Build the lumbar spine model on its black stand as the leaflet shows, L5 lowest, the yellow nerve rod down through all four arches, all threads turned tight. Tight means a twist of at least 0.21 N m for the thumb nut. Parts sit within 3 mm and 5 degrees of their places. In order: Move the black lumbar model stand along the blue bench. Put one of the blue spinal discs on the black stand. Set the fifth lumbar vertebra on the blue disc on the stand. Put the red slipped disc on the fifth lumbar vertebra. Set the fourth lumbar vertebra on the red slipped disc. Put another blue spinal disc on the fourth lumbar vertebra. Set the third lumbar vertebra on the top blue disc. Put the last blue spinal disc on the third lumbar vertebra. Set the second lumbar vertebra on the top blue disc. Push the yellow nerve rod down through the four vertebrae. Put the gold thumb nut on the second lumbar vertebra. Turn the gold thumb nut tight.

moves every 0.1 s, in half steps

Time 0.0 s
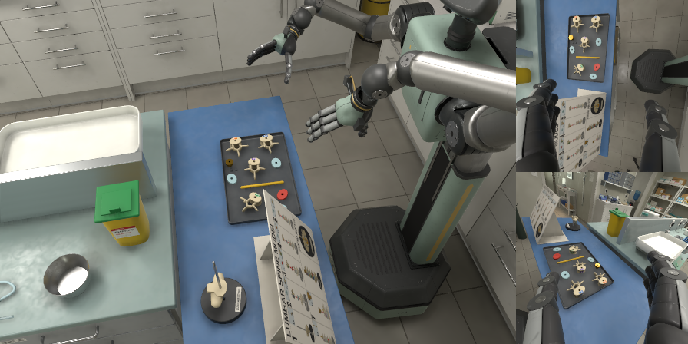C552 R498748559449530419415469542126t500425645i523574647m500574647r477574647e601757625 L542717453472593523596526514126t500576645i523426647m500426647r477426647e625634389

R502498498 L502498498
B501504500
B505513500
B509526500
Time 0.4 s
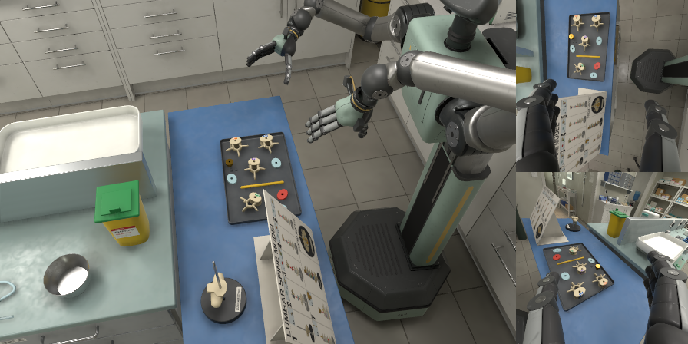C552 R497748556449529419415470543126t500425645i523574647m500574647r477574647e601757622 L541716451471593522596526513126t500576645i523426647m500426647r477426647e624634386

B513538500
B517548500
B520555500
B521558500
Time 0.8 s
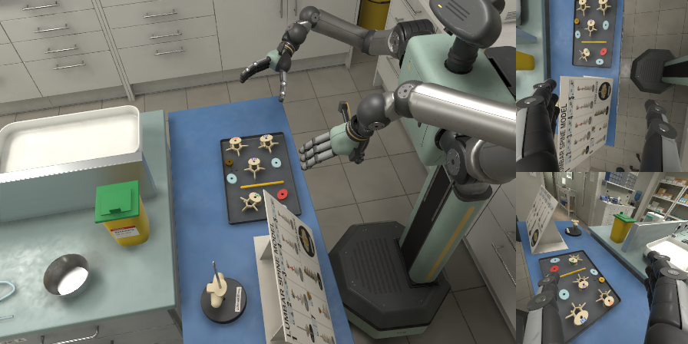C552 R491747532449530419415469542126t500425645i523574647m500574647r477574647e595757602 L536717426472593523596526514126t500576645i523426647m500426647r477426647e619634366

B520557500
B518553500
B516547500
B513537500
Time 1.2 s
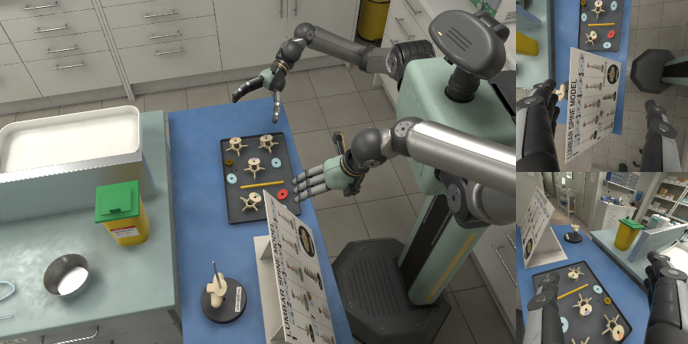C552 R486747509449530419415469542126t500425645i523574647m500574647r477574647e590757578 L530717403472593523596526514126t500576645i523426647m500426647r477426647e613634342

B510527500
B505514500
hold
hold
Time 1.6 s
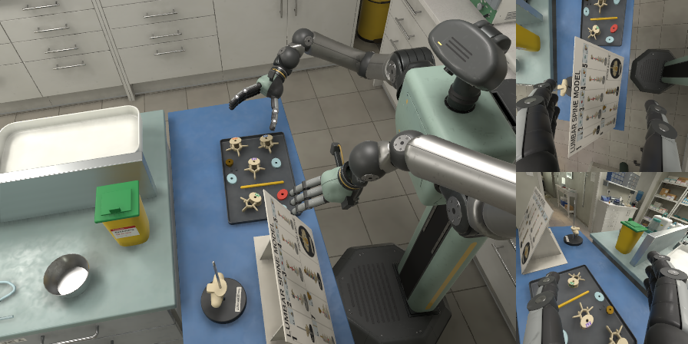C552 R484747504449530419415469542126t500425645i523574647m500574647r477574647e589757570 L529717398472593523596526514126t500576645i523426647m500426647r477426647e612634334

L505498507
hold
hold
hold
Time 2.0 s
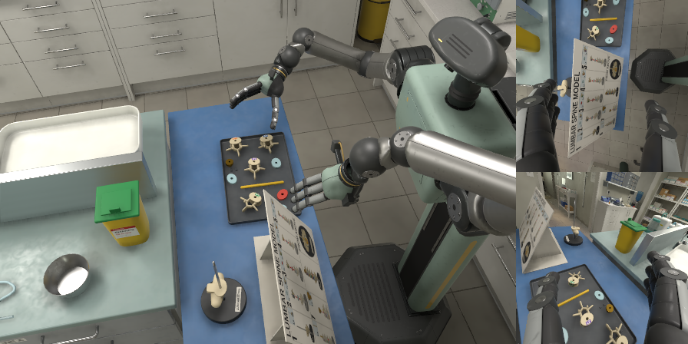C552 R484748504449530419415470542126t500425645i523574647m500574647r477574647e588757571 L529717399472593523596526514126t500576645i523426647m500426647r477426647e611634334

hold
hold
R502498498
R496504485500498498500t500503500i500496500m500496500r500496500
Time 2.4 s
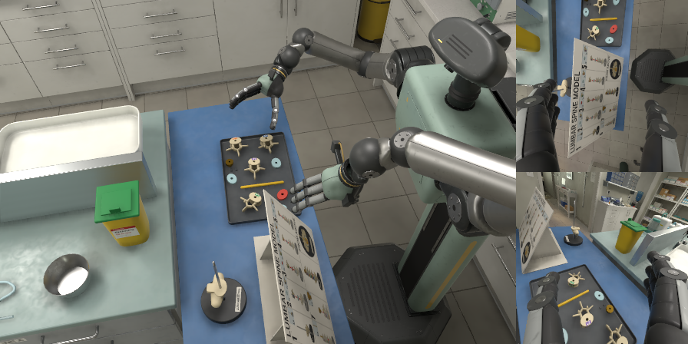C552 R484748504449530419415470542126t500425645i523574647m500574647r477574647e588757570 L529717399472593523596526514126t500576645i523426647m500426647r477426647e612634334

R489510470501494496500t500507500i500493500m500493500r500493500
R478516446501490492500t500510500i500491500m500491500r500491500 L501500496
R469522426502488490500t500510500i500490500m500490500r500490500
R463528413500486488500t500509500i500490500m500490500r500490500
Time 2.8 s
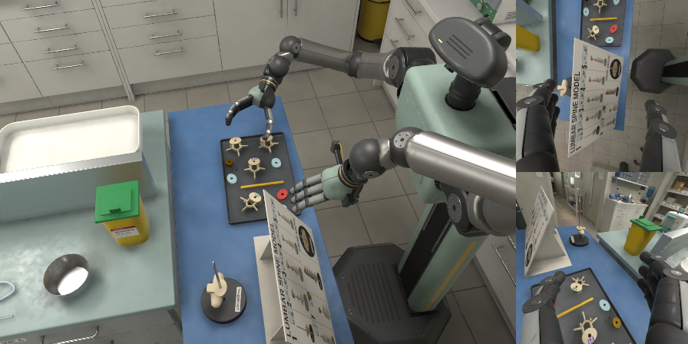C552 R478752491458533415410475535108t500436646i523562647m500562647r477562647e578756569 L529717399472593523596526514126t500576645i523426647m500426647r477426647e611634334

R464530409500486488500t500507499i500489499m500489499r500489499
R464530409502486488500t500506499i500490499m500490499r500490499
R464530407504486488500t500506500i500496500m500496500r500496500
R462530405504486488500t500507499i500497500m500497500r500497500
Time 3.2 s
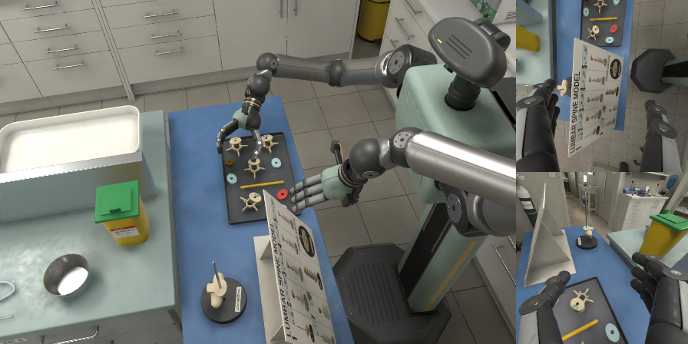C552 R470760471471537412404484525092t500443645i523552646m500552646r477552646e559756559 L529717399472593523596526514126t500576645i523426647m500426647r477426647e612634334

R462530405504486486500t500499500i500497500m500497500r500497500e411486435
R464530407506486489500t500508501i500492500m500492500r500492500e417476438
R468530408506486491500t500500499i500499500m500499500r500499500e424478433
R477530405504490490500t500504499e437488427
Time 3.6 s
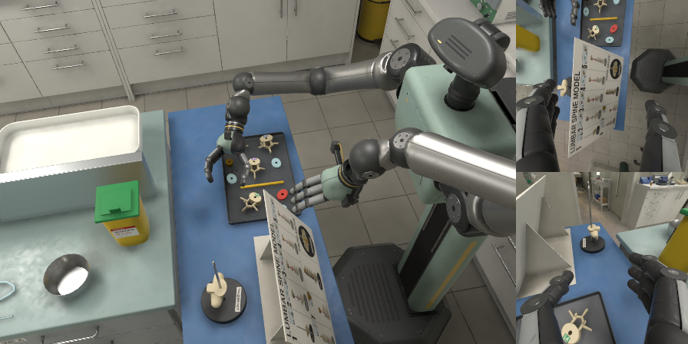C552 R462767451484542411401492513083t500447645i523548646m500548646r477548646e541753545 L529717398472593523596526514126t500576645i523426647m500426647r477426647e612634334

R485530402503492492500
R491530403505494495500t500502500
R493530402505494497500
R496530400503494496500
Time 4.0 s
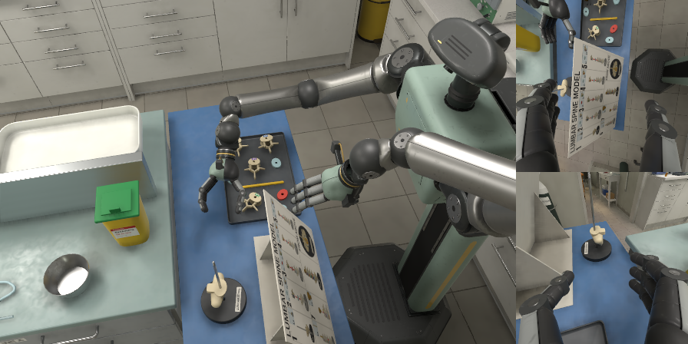C552 R459774429492545411400496507083t500448645i523549646m500549646r477549646e531752528 L529717398472593523596526514126t500576645i523426647m500426647r477426647e612634334

R497530404503496494500
R499528407503496496500
R500524411502496498500
R504520424502498498500
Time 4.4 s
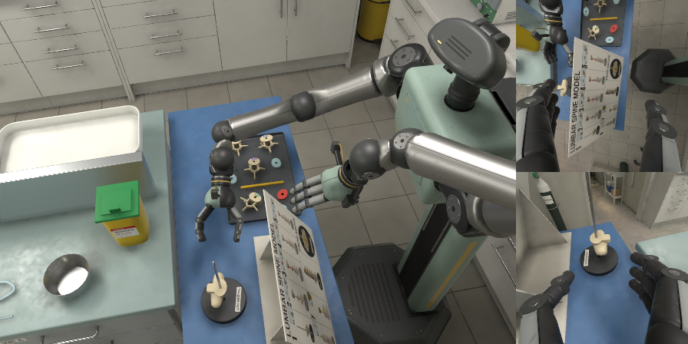C552 R458780409496546411400499504083t500449645i523549646m500549646r477549646e526749511 L529717398472593523596526514126t500576645i523426647m500426647r477426647e612634334

R506516434
R506510452
R507506469500500500500
R504502488
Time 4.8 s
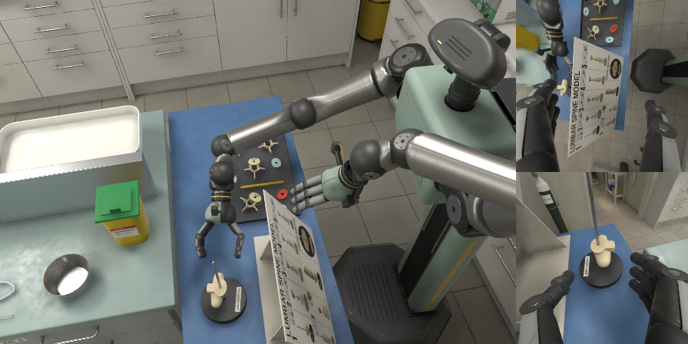C552 R459783399497547412400500503083t500449645i523549646m500549646r477549646e524748502 L529717398472593523596526514126t500576645i523426647m500426647r477426647e612634334

R502498498
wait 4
R504498503
R504496503
R504496503
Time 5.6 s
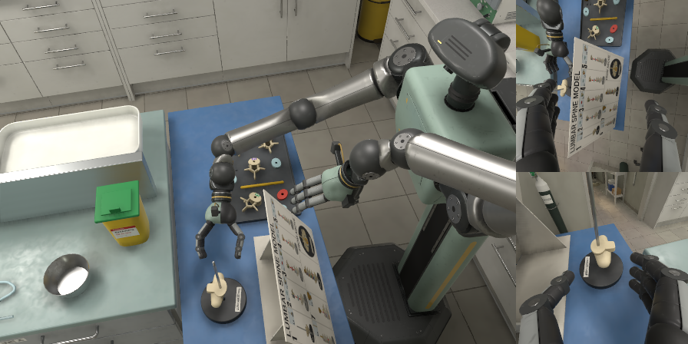C552 R459783399497547412400500504083t500449645i523549646m500549646r477549646e524748502 L529717398472593523596526514126t500576645i523426647m500426647r477426647e612634334

hold
hold
R501502494
R501506482
R499508465
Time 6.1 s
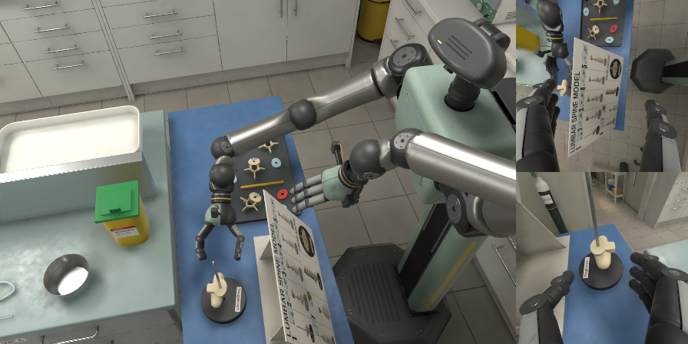C552 R459784397497547412400500504083t500449645i523549646m500549646r477549646e524748500 L529717398472593523596526514126t500576645i523426647m500426647r477426647e612634334

R497512453
R498514447
R498516449
R499512457
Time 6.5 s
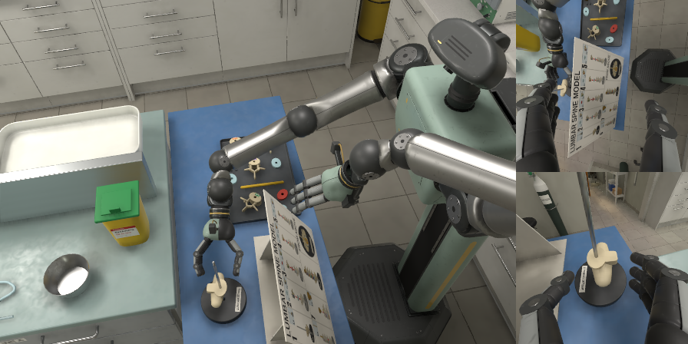C552 R458787386497547412400500503083t500449645i523549646m500549646r477549646e523744489 L529717398472593523596526514126t500576645i523426647m500426647r477426647e612634334

R500510464
R500506472
R501504478
R502500486
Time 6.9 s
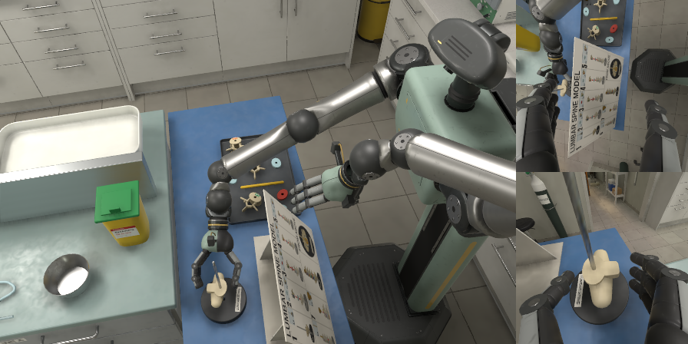C552 R457789378497547412400500503083t500449645i523549646m500549646r477549646e523738479 L529717398472593523596526514126t500576645i523426647m500426647r477426647e612634334

R503498494
hold
hold
Rt500502500i500498500m500498500r500498500
Rt500506500i500494500m500494500r500494500
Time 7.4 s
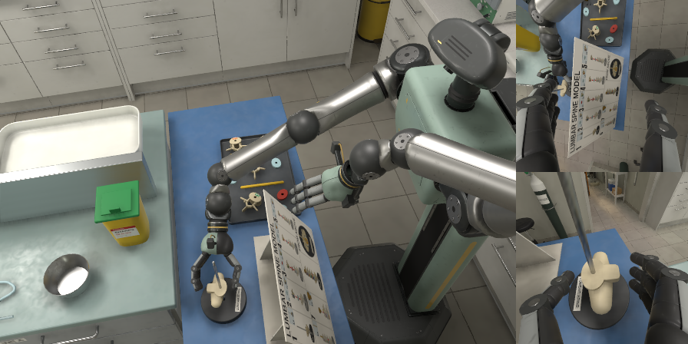C552 R457789377497547412400500504083t500449645i523549646m500549646r477549646e523737477 L529717398472593523596526514126t500576645i523426647m500426647r477426647e612634334

Rt500509500i500491500m500491500r500491500
Rt500511500i500489500m500489500r500489500
Ri500489500m500489500r500489500
Rt500507500i500490500m500490500r500490500
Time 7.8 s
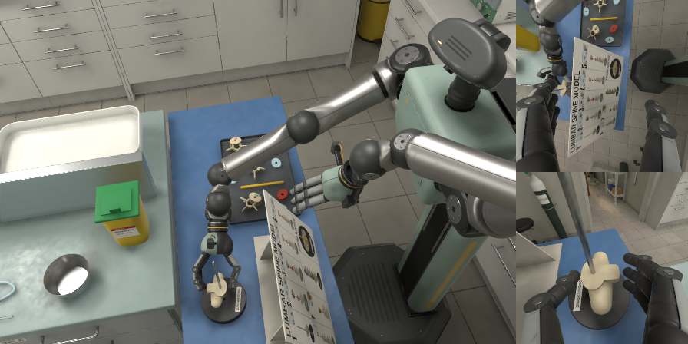C552 R457789377497547412400500504062t500458645i523538646m500538646r477538646e523737477 L529717398472593523596526514126t500576645i523426647m500426647r477426647e612634334

Rt500504500i500495500m500495500r500495500
Rt500505500i500496500m500496500r500496500
Ri500499500m500498500r500499500
Rt500512498i500495499m500494499r500495499
Rt500520495i500491498m500490498r500491498
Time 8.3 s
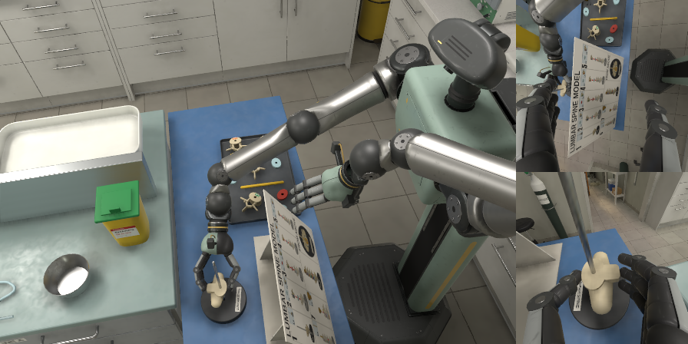C552 R457790377497547412400500504053t500462645i523531646m500533647r477531646e523737477 L529717398472593523596526514126t500576645i523426647m500426647r477426647e612634334

Rt500521495i500491498m500488498r500491498
Rt500522495i500491499m500485498r500491499
Rt500518497i500495500r500495500
Rt500514497i500499500m500487498r500498500
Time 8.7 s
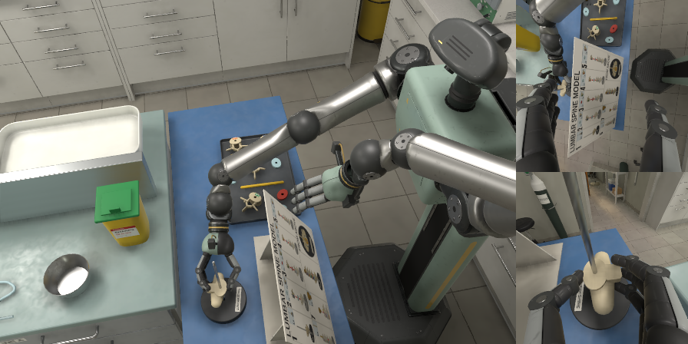C552 R458790377497547412400500504051t500465645i523521645m500534647r477523645e523738478 L529717398472593523596526514126t500576645i523426647m500426647r477426647e612634334

Rt500510498i500503501m500489499r500501500
Rt500508499i500505501m500491499r500503501
Rt500505499i500506501m500493499r500504501
R502494502t500504500r500504501
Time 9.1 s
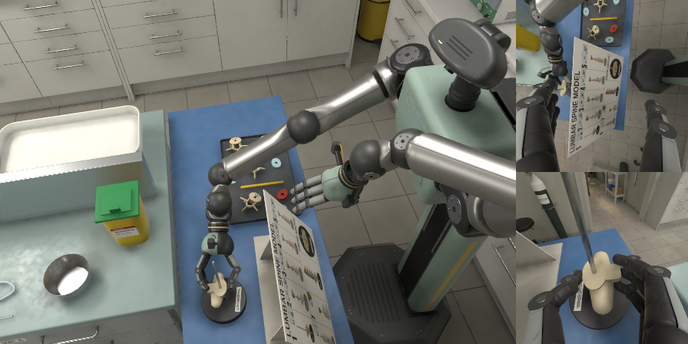C552 R457790377497547412400500504052t500464645i523525646m500534647r477525646e523737478 L529717398472593523596526514126t500576645i523426647m500426647r477426647e612634334

R502492502m500493499
R502488502t500508499i500500501m500492499r500499500
R504484503t500512498i500498500m500490499r500497500
R504482503t500514497i500496499r500497499
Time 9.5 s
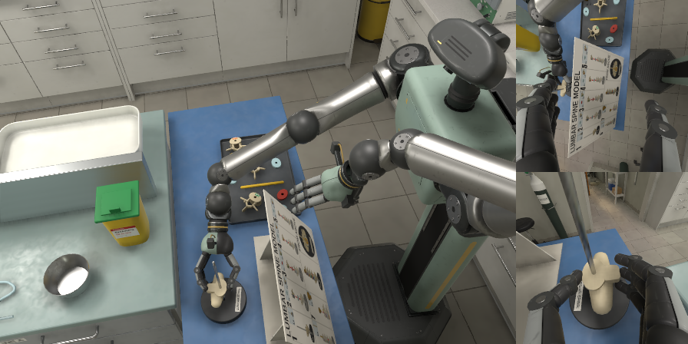C552 R457789377497547412400500504053t500463645i523527646m500533647r477526646e523738478 L529717398472593523596526514126t500576645i523426647m500426647r477426647e612634334

R504482503i500497499m500490498
R502484502t500511498i500499500m500491498
R502484502t500509499i500501501m500492499r500499500
Rt500507499i500502501r500501500
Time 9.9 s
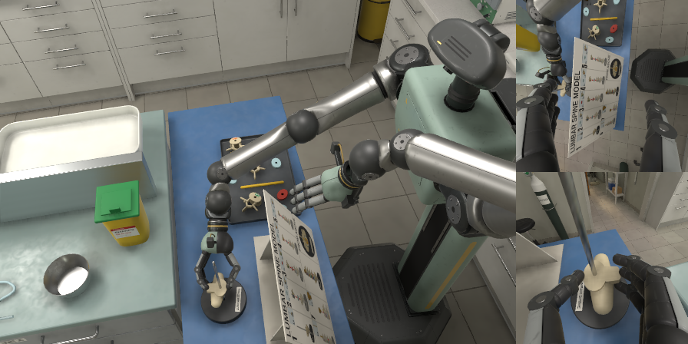C552 R457788377497547412400501504052t500464645i523525646m500534647r477526646e523738479 L529717398472593523596526514126t500576645i523426647m500426647r477426647e612634334

Ri500502500m500493499
Rt500506500i500502500
Rt500505500r500501500
Rt500504500m500494499
R502490500t500501500i500499500m500498500
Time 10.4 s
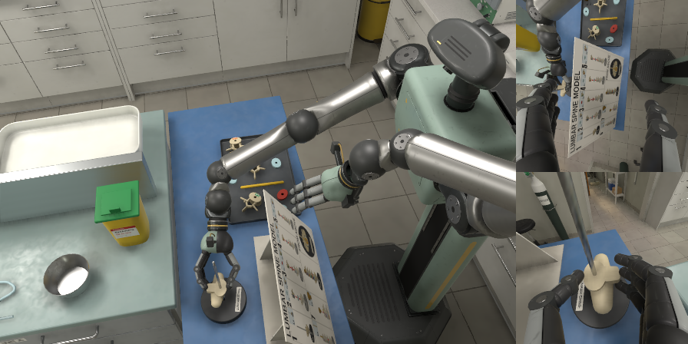C552 R457788378497547412400501504052t500463645i523527646m500533647r477528647e522738479 L529717398472593523596526514126t500576645i523426647m500426647r477426647e612634334

R502496500t500500499m500501500
R504502501i500501500
R506508501t500500499m500503500r500499500
R506512501t500499500i500502500m500503500
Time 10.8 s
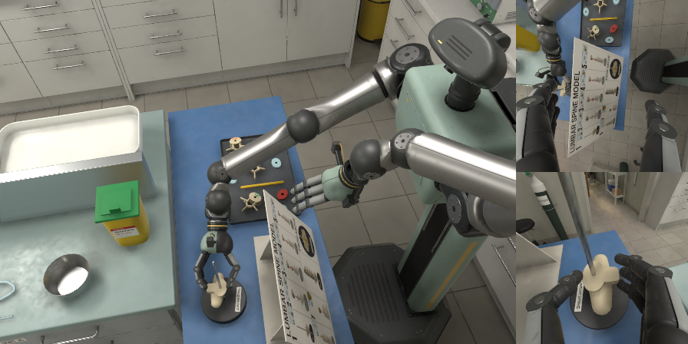C552 R457788377497547412400500504055t500462645i523527646m500535647r477530647e522737478 L529717398472593523596526514126t500576645i523426647m500426647r477426647e612634334

R504512503t500497500i500504500m500504500r500501499
R501506504t500494500i500509500m500506500r500508500
R503500505t500493500i500511500r500511500
Rt500495500m500503499
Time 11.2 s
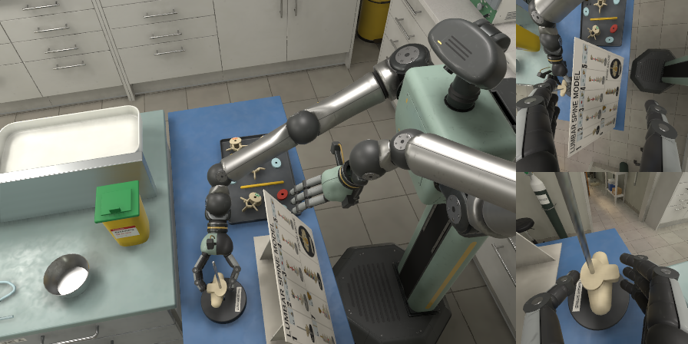C552 R457790377497547412400500504066t500456645i523536646m500540647r477537647e523736476 L529717398472593523596526514126t500576645i523426647m500426647r477426647e612634334

Rt500503500i500497500m500498499r500497500
Rt500508500i500495500m500495499r500495500
Rt500511500m500495500
Rt500505500i500496500m500495500r500495500
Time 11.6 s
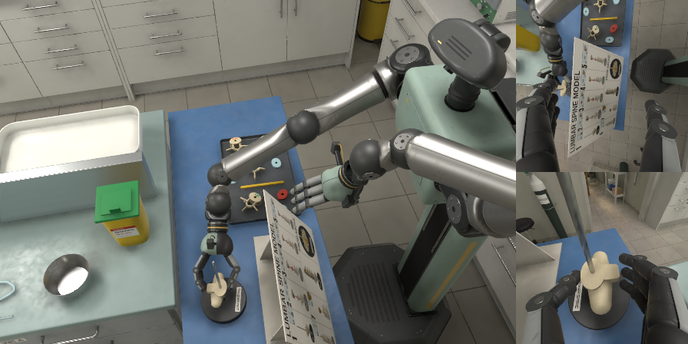C552 R457790377497547412400500504057t500461645i523533646m500536646r477534647e523737477 L529717398472593523596526514126t500576645i523426647m500426647r477426647e612634334

Rt500499500m500495500
Rm500495500
Rt500508499i500498500m500498500r500498499
Rt500519496i500493499m500494499r500493498
Rt500528493i500489498m500489498r500489498
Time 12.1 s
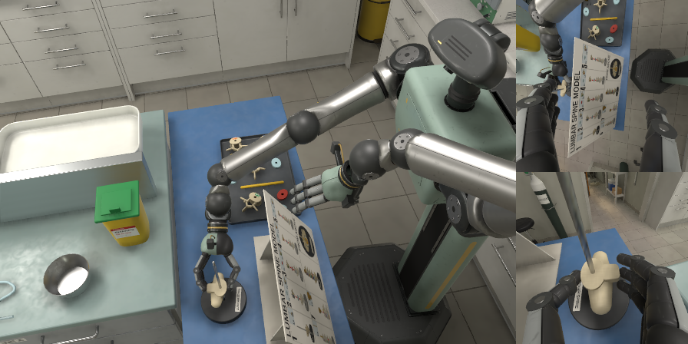C552 R457790377497547412400500503052t500463645i523529646m500533646r477529646e523737477 L529717398472593523596526514126t500576645i523426647m500426647r477426647e612634334

Ri500490498m500488498r500490498
Rt500523494i500492498m500484497r500492498
Rt500518496i500498500m500487498r500496499
Rt500513498i500503501m500490499r500499500
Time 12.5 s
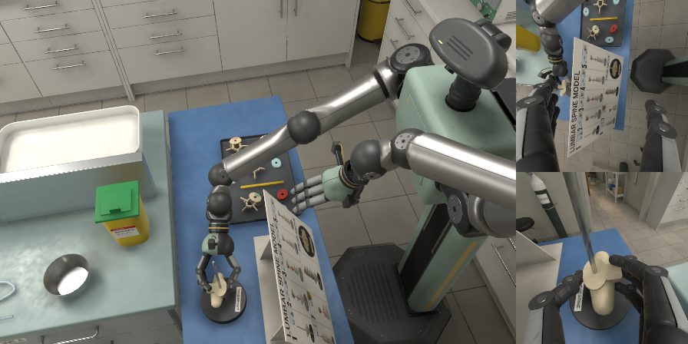C552 R458790377497547412400500503051t500466644i523519644m500534646r477523645e523737477 L529717398472593523596526514126t500576645i523426647m500426647r477426647e612634334

Rt500509499i500505502m500492499r500501501
Rt500507499i500506501m500493499r500502501
Rt500505500i500505501m500494500r500503501
R499496506
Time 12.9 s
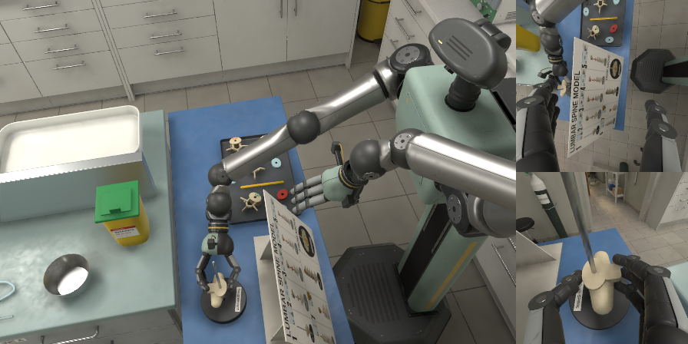C552 R457790377497547412400500503052t500464645i523525646m500534647r477525646e523737477 L529717398472593523596526514126t500576645i523426647m500426647r477426647e612634334

R499496508t500507499m500493499
R498496512t500510498i500499500r500499500
R495496517t500511498m500493499
R490496525t500512498
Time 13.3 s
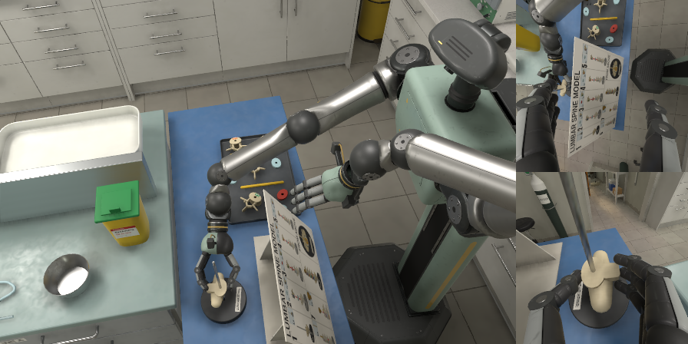C552 R457790378497547412400500503052t500463645i523526646m500533647r477526646e522737477 L529717398472593523596526514126t500576645i523426647m500426647r477426647e612634334

R487494532
R482494540m500495499
R479492541t500510498m500498500
R478492539t500504500i500505501m500503501r500505501
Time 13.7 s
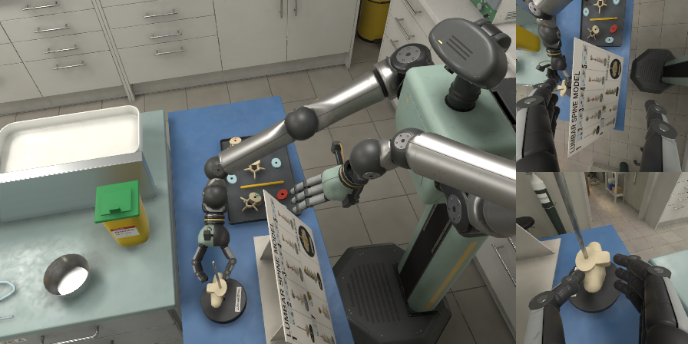C552 R454790385497547412400500503044t500465645i523525646m500527646r477525646e521734479 L529717398472593523596526514126t500576645i523426647m500426647r477426647e612634334

R480496539t500504500
R481500546r500505500
R479502553m500501500
R479504557t500506499
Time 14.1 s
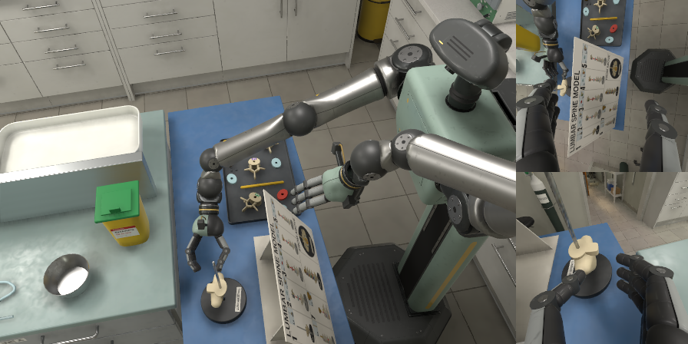C552 R449789393497547412400500504045t500467645i523530647m500530647r477530647e519730479 L529717398472593523596526514126t500576645i523426647m500426647r477426647e612634334

R481498554t500502500
R485496554t500499500
R488496549t500499500
R489496545
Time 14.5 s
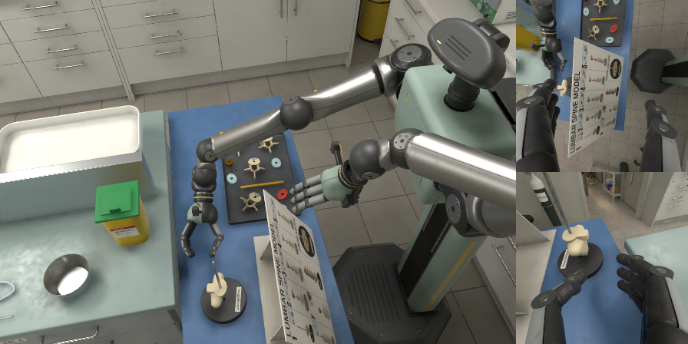C552 R444790404497547412400500504044t500468645i523530647m500530647r477531646e518728484 L529717398472593523596526514126t500576645i523426647m500426647r477426647e612634334

R492496539
R493496529
R499496518
R502496511
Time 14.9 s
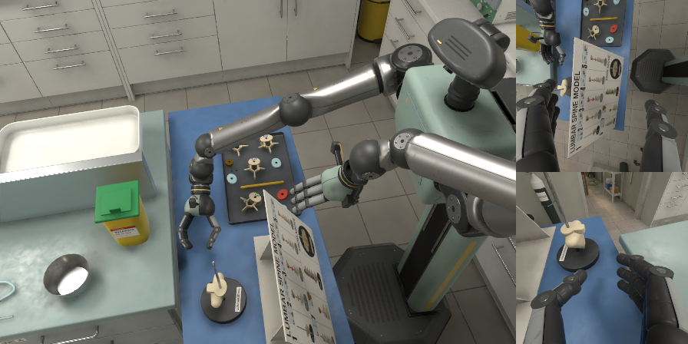C552 R442790410497547412400500503044t500468645i523530647m500530647r477531646e517728487 L529717398472593523596526514126t500576645i523426647m500426647r477426647e612634334

hold
hold
hold
hold
R508498503
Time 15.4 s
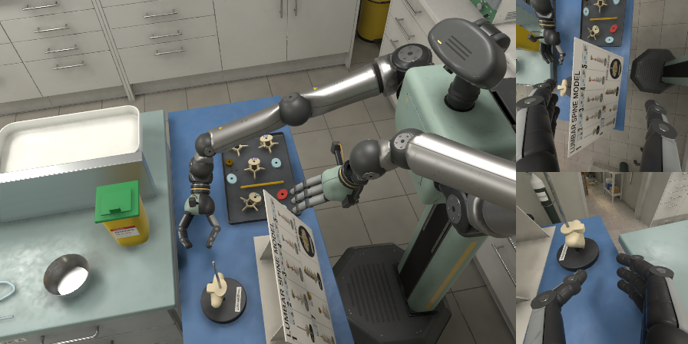C552 R442789411497547412400500503044t500468645i523530647m500530647r477531646e517728487 L529717398472593523596526514126t500576645i523426647m500426647r477426647e612634334

hold
hold
hold
L502500502
Re498502498 L502506502e494506501
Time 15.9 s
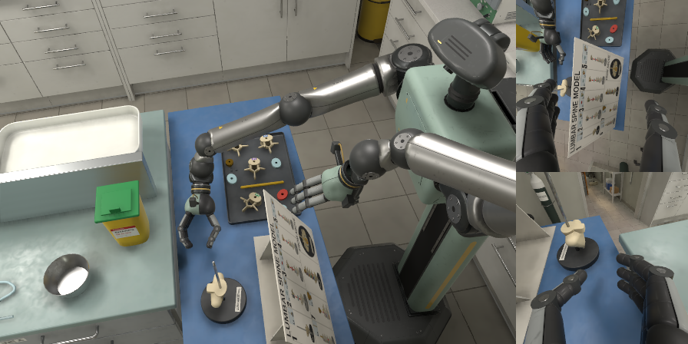C552 R442790411497547412400500503044t500468645i523530647m500530647r477531646e517728487 L529717398472593523596526514126t500576645i523426647m500426647r477426647e612634334

R506494501e498508500 L504514503e494516501
Re495514503 L504522503e496524501
R506496503e495518505 L502528502e495528503
Re495520507 L502532502e495534503
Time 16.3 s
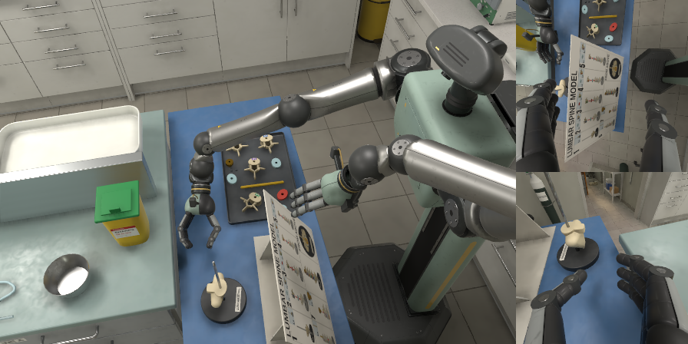C552 R442790411497547412400500504044t500468645i523530647m500530647r477531646e516731488 L529722398472593523596526514126t500576645i523426647m500426647r477426647e612639334

Re495522507 L502534502e496536501
Re495524507 L504536503e496538501
R508496501e496526510 L504536501e496538501
Re496528510 L502532500e496534501
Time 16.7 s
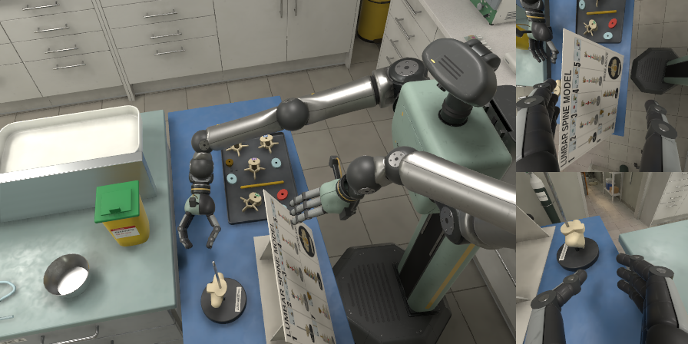C552 R442789411497547412400500504044t500468645i523530647m500530647r477531646e516736490 L529730398472593523596526514126t500576645i523426647m500426647r477426647e612647334

Re498526512 L502526502e494528501
R508498503e498522510 L502520502e494522501
Re499514506 L504514503e494514501
L504508503e493506503
